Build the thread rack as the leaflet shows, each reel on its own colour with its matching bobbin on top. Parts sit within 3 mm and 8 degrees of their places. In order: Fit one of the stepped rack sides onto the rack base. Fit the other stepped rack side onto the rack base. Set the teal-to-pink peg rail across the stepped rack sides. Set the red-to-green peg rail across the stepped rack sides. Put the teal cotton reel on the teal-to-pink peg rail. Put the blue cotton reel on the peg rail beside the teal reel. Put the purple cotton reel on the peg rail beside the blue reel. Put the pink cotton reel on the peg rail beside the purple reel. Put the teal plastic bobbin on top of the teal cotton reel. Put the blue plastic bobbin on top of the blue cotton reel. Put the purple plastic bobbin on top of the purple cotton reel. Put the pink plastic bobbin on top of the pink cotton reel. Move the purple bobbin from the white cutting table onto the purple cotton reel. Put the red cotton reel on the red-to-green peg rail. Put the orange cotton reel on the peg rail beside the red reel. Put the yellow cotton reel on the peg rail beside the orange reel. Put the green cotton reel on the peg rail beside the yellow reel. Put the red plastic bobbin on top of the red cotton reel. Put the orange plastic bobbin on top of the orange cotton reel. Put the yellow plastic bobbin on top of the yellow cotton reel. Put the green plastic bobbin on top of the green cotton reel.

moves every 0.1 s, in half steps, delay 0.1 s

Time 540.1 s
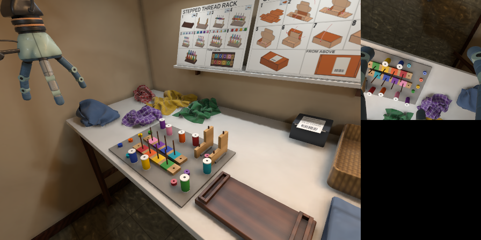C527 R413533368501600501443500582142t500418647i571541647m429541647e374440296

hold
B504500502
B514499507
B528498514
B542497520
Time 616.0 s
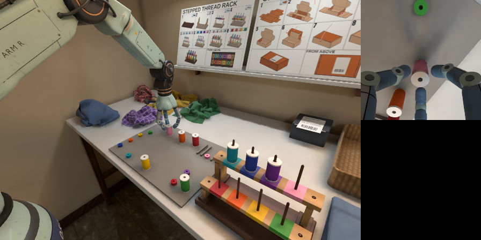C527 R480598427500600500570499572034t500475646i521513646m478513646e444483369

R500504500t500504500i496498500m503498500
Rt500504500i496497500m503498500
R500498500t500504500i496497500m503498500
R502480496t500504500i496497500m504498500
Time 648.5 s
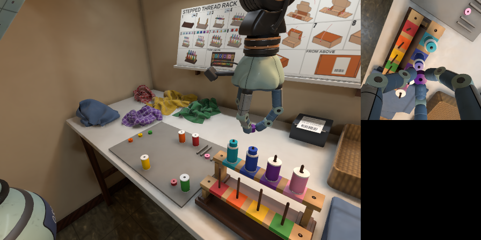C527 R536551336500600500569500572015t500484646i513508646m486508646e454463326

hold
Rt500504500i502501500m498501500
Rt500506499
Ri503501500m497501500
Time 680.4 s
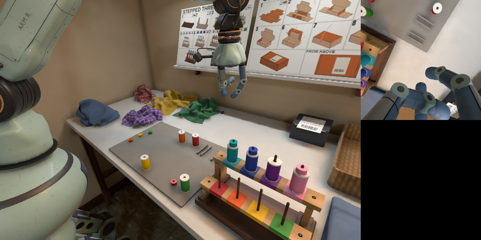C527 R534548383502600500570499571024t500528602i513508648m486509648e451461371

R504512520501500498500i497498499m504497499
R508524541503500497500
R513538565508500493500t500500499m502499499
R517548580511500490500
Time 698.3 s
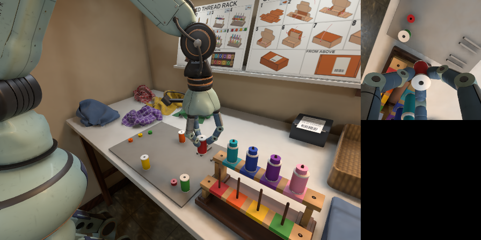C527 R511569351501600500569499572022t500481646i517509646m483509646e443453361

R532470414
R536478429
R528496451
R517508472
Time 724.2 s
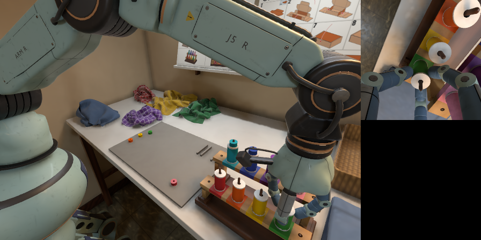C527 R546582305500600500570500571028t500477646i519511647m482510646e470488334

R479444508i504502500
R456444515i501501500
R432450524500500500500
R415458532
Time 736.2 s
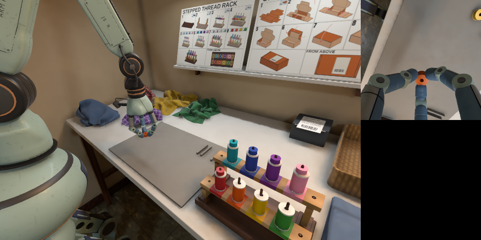C527 R465583389501600501570498572015t500486646i514508646m485509646e425444375

R572472423
R571474424
R572476423
R574478422
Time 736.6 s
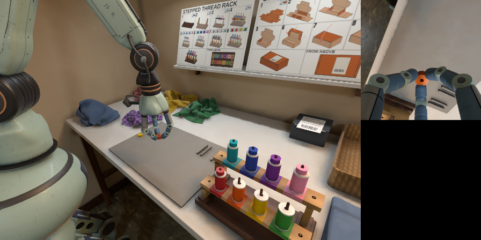C527 R480577373501600501570499572015t500486646i514508646m485509646e429445368

R572482423
R572484423
R571488424
R574490423
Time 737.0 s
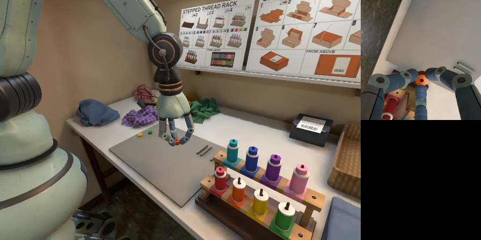C527 R496573356501600501570499572015t500486646i513508646m485509646e437449362

R574492422t500507497i490496495m509493495
R573492421
R573494421
R572496423
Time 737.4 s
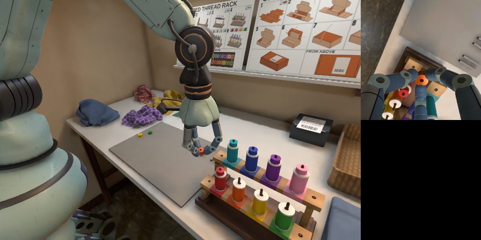C527 R512571339501600500570499572015t500486646i513508646m485508646e447455354

R568498427
R562500436
R542506455
R522512475
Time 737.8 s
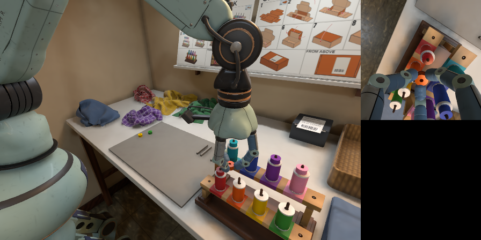C527 R526571324501600500570500572015t500486646i513509646m484508646e455464347

R509508491
R503504499
hold
hold
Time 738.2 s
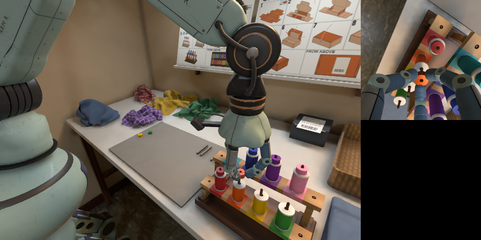C527 R528572323501600500570499572015t500486646i513509646m484508646e456465346

R500500500
hold
R500502500
R497506501
R497510501i491494495m510495495
R499510502
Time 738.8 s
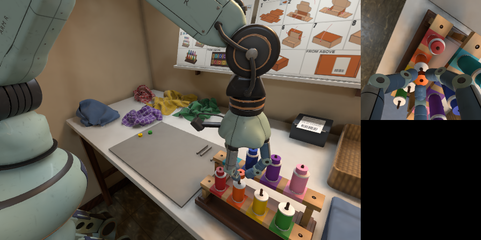C527 R527573323501600500570499572015t500486646i513508646m484508646e457465346

R500512500
R500514500498500499500
R500516500
R500514500
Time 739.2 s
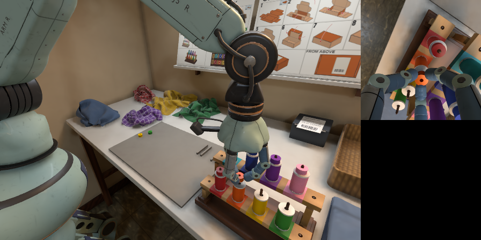C527 R527576323502600499570500572015t500486646i513508646m485509646e458466346

R500512500
R500510500
R500506500
hold
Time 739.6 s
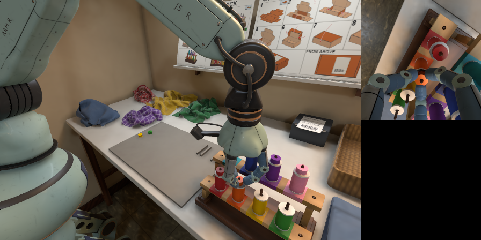C527 R527578323501600499570500572015t500486646i513508646m485509646e458467346

Ri491496496m509494495
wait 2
Rt500504498i495498498m505497498
R502500501500502500500t500499500i500499500m501500500
R504498502t500498500i502501500m498501500
R504494502t500496500i504502500m496502500
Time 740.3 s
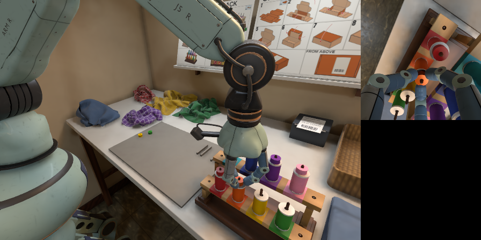C527 R528578323501600499570500571017t500485646i514508646m484509646e458467346

R499480502t500490500i508505500m492505500
R492466507t500488500
R472464525t500492500m497502500
R448470543t500498500
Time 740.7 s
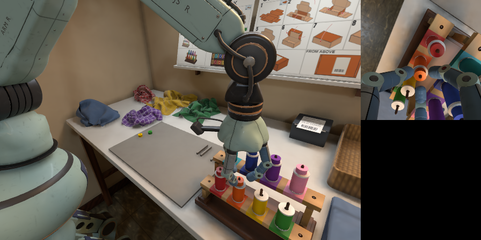C527 R527573324502600499570500571035t500474647i521512646m477513646e455463348

R430478559
R421486570
R416494574
R418500575501500503500
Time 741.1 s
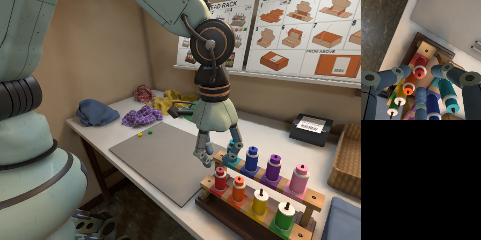C527 R511569337502600499570499571036t500474646i523513646m478513646e442452356

R421506579
R427512581
R431516585
R433518586
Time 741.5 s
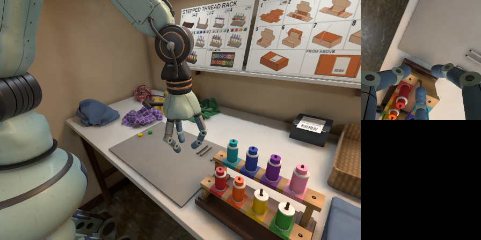C527 R494571354502600499570500571036t500474646i523513646m478513646e432446363

R437520586
R439524587
R441526588
R440526589
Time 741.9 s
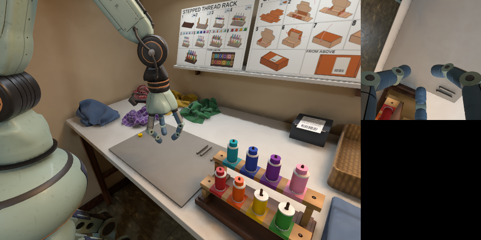C527 R482575370501600499570500571035t500474646i523513646m478513646e428444369

R442528590
R445530589502498501500
R446532592
R446532592
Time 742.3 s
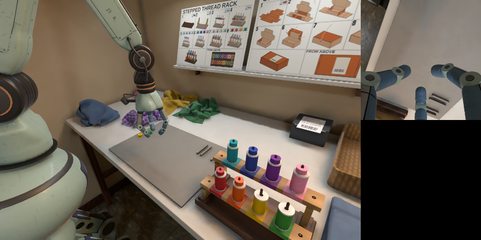C527 R468582392501600499570500572035t500474646i523513646m478513646e425445379

R447532590
R446534592
R448536593
R450538587
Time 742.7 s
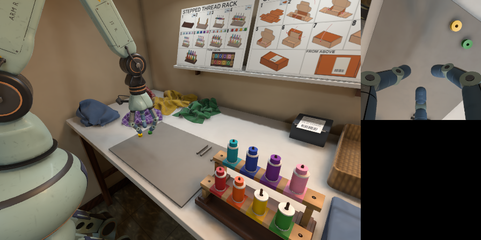C527 R456589412501600499570500572036t500474646i523513646m478513646e425450390

R454540578
R461542568
R477542542
R492538518
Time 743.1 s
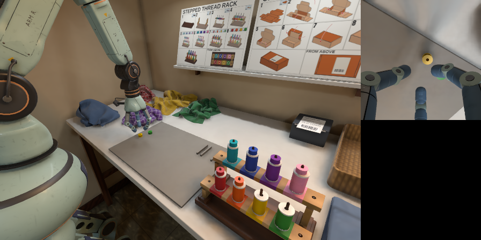C527 R446598427501600499570500572036t500474646i523513646m478513646e426456402

R498524504m500500501
hold
hold
hold
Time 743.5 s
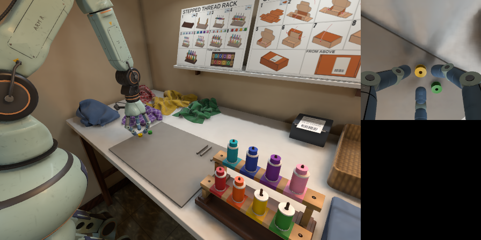C527 R445602429501600500570499572036t500474647i523513646m478513647e427458404

R500512500502500501500t500505500i496498500m505497500
R500522500
R501522498t500505500i496498500m505497500
R500516500t500505500i496498500m505497499
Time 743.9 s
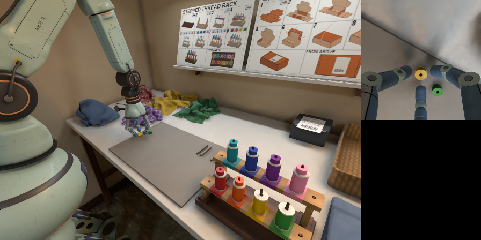C527 R445605429500600501570499572028t500478647i520512647m481511647e429461406

R500510500t500505500i496498500m505497500
Rt500505500i496497500m505497500
Rt500505500i496497500m504498500
R500496500t500505500i496497500m505497500
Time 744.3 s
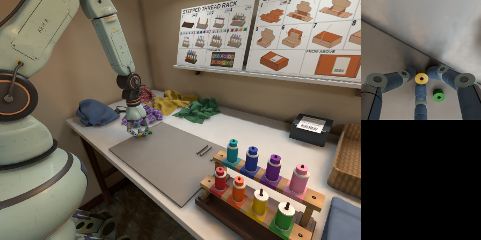C527 R446607429500600501570499572018t500484647i516509647m486508647e429462406

R502482496t500503499i496498498m504498498
R507466490t500505497i492495495m508495495
R521458468t500508495i488493493m512493492
R535458446i489494494m511494493
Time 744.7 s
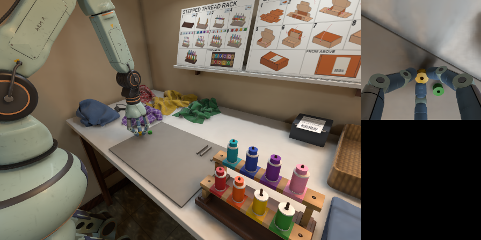C527 R447602427501600501570499572015t500485647i515509646m487507647e428457401

R546458426
R549462419m510495495
R553464416
R554466414
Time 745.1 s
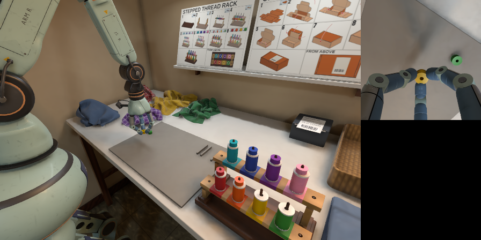C527 R457593411500600501570499572014t500485646i515509646m488507646e429450388

R555466411
R555466411
R555468411
R556470413i491493495
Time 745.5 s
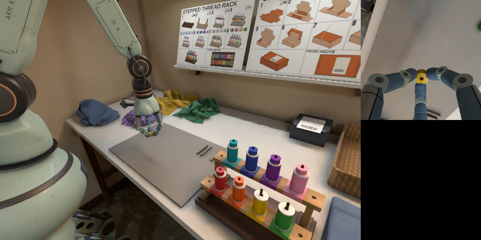C527 R469585392500600501570499572015t500485646i514509646m488507646e429447377

R556472413
R559472412
R560472411
R561474413
